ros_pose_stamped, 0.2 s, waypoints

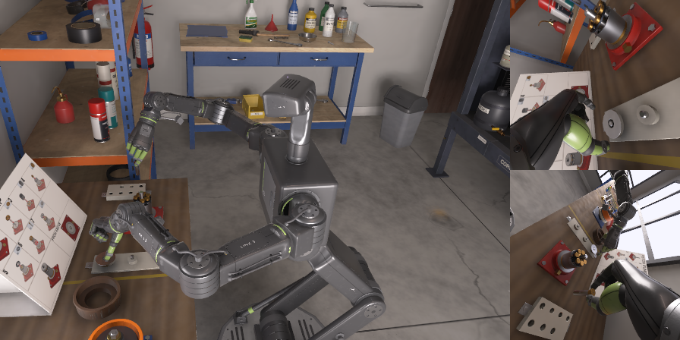R 515 -275 184, 41 -4 -91, 7 100 -1, 3, tips 15 35 124, 16 60 125, 6 45 63, -10 42 56, -22 42 51. L 606 29 66, 41 15 -90, -33 94 0, 47, tips 15 -5 125, 15 -89 126, 6 -44 75, -10 -40 66, -22 -39 60. Base. Camera 370 1039 992, -18 -82 -54, -98 17 6
right_pose: {position: {x: 0.5150, y: -0.2748, z: 0.1844}, orientation: {x: 0.033, y: 0.977, z: -0.013, w: 0.209}}
right_gripper: {position: 0.0027}
right_thumb: {thumb_x: 0.0150, thumb_y: 0.0348, thumb_z: 0.1241}
right_index: {index_x: 0.0159, index_y: 0.0603, index_z: 0.1250}
right_middle: {middle_x: 0.0064, middle_y: 0.0447, middle_z: 0.0630}
right_ring: {ring_x: -0.0097, ring_y: 0.0423, ring_z: 0.0561}
right_little: {little_x: -0.0218, little_y: 0.0416, little_z: 0.0513}
left_pose: {position: {x: 0.6061, y: 0.0289, z: 0.0660}, orientation: {x: -0.163, y: 0.961, z: 0.039, w: 0.222}}
left_gripper: {position: 0.0465}
left_thumb: {thumb_x: 0.0151, thumb_y: -0.0047, thumb_z: 0.1247}
left_index: {index_x: 0.0153, index_y: -0.0888, index_z: 0.1258}
left_middle: {middle_x: 0.0061, middle_y: -0.0436, middle_z: 0.0746}
left_ring: {ring_x: -0.0099, ring_y: -0.0402, ring_z: 0.0664}
left_little: {little_x: -0.0216, little_y: -0.0392, little_z: 0.0598}
base: {forward: 0.0000, left: 0.0000, turn_left: 0.000}

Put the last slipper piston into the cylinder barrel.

right_pose: {position: {x: 0.5139, y: -0.2271, z: 0.1947}, orientation: {x: -0.048, y: 0.977, z: 0.006, w: 0.209}}
right_gripper: {position: 0.0000}
right_thumb: {thumb_x: 0.0164, thumb_y: 0.0499, thumb_z: 0.1189}
right_index: {index_x: 0.0180, index_y: 0.0454, index_z: 0.1194}
right_middle: {middle_x: 0.0064, middle_y: 0.0447, middle_z: 0.0629}
right_ring: {ring_x: -0.0098, ring_y: 0.0424, ring_z: 0.0557}
right_little: {little_x: -0.0215, little_y: 0.0416, little_z: 0.0514}
left_pose: {position: {x: 0.6059, y: 0.0288, z: 0.0661}, orientation: {x: -0.163, y: 0.961, z: 0.039, w: 0.222}}
left_gripper: {position: 0.0467}
left_thumb: {thumb_x: 0.0152, thumb_y: -0.0044, thumb_z: 0.1247}
left_index: {index_x: 0.0153, index_y: -0.0890, index_z: 0.1258}
left_middle: {middle_x: 0.0061, middle_y: -0.0436, middle_z: 0.0747}
left_ring: {ring_x: -0.0099, ring_y: -0.0402, ring_z: 0.0665}
left_little: {little_x: -0.0211, little_y: -0.0395, little_z: 0.0594}
